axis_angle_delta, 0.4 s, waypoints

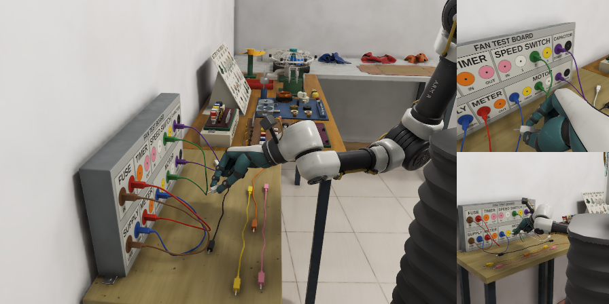R 469 -392 103, 70 8 -71, 19 -98 7, 1, tips 14 35 125, 17 57 127, 7 45 63, -11 43 56, -22 42 51. Base. Camera 752 303 532, -37 -83 -42, -91 41 0

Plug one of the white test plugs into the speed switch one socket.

position: 1.3 -3.6 6.3; rotation: -0.15 0.02 -0.99 23.0; gripper: 0.0; thumb: 0.3 1.3 -0.4; index: 0.1 -1.5 -0.5; middle: 0.0 0.0 0.0; ring: 0.0 0.0 0.0; little: 0.0 0.0 0.0
base: 0.0 0.0 0.0
